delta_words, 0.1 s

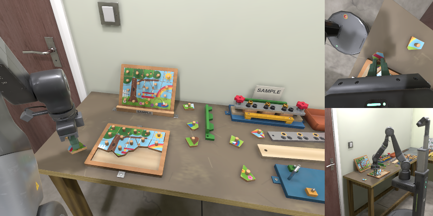R -281 462 411, -1 100 0, -43 0 90, 10. Base. Camera 1331, 1 60 80, 100 -2 0

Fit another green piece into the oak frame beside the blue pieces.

R right 25 near 1 cw 9 close 10 B500500500
